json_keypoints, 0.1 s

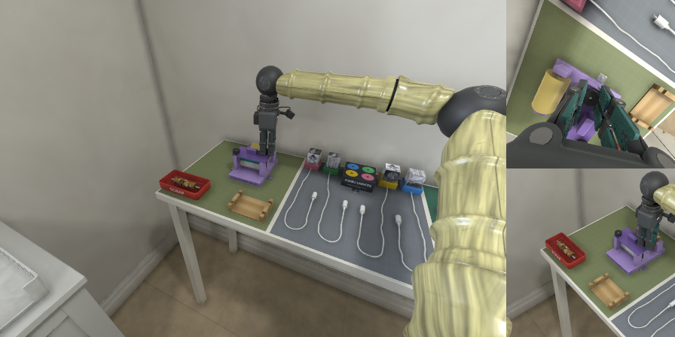R 741 -382 113, 0 0 -100, -81 58 0, 23. Base. Head -25 34. Camera 131 -39 496, 75 -35 -56, -42 -91 0
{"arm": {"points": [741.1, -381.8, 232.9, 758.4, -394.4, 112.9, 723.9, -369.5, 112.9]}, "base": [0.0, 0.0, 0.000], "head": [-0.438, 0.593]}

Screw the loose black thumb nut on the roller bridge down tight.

{"arm": {"points": [740.8, -381.3, 232.4, 748.6, -387.7, 112.4, 733.2, -374.9, 112.4]}, "head": [-0.436, 0.594]}
